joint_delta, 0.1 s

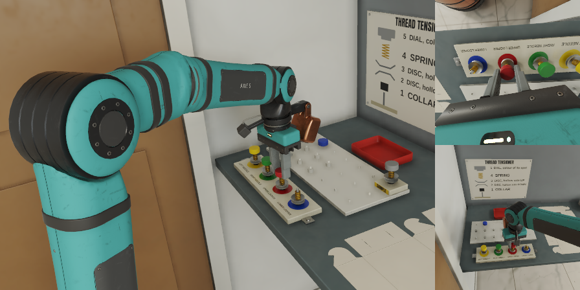R joints -39 4 105 0 71 28, 545 398 67, 0 0 -100, -19 98 0, 29. Camera 163 -444 600, 24 87 -43, 94 -32 -14

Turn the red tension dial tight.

R502499501504497867494
